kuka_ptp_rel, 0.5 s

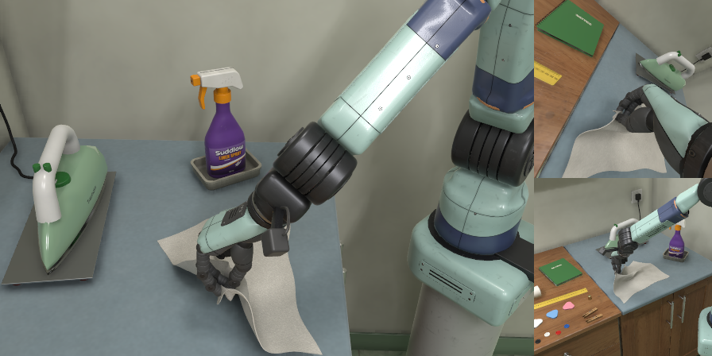R joints -98 19 -16 110 -39 35 78, 139 487 77, -2 -3 -100, 82 58 -3, 0, tips 16 49 122, 24 61 124, 5 57 125, -10 43 56, -22 42 51. Camera -288 812 635, 60 -56 -57, -68 -73 0

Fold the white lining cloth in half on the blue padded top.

PTP_REL {A1 -15.73, A2 -1.73, A3 -9.29, A4 7.99, A5 -26.77, A6 6.35, A7 34.10}
